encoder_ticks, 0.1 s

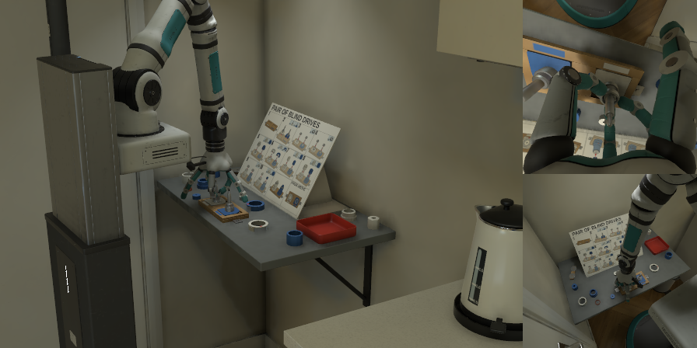R joints -25 39 132 0 9 -21, 383 150 37, 0 0 -100, 70 71 0, 25, tips 0 -20 132, 97 -31 140, 12 17 132, -12 16 132, -98 -32 140. Torso joints 787. Base. Camera -678 -1673 792, 53 79 -31, 83 -56 -1
1767,2496,3546,2053,2152,1807,25,0,-20,132,97,-31,140,12,17,132,-12,16,132,-98,-32,140,787,0,0,2048

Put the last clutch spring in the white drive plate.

1768,2518,3539,2054,2137,1805,10,0,-18,131,97,-31,140,11,15,131,-11,15,131,-98,-31,140,787,0,0,2048
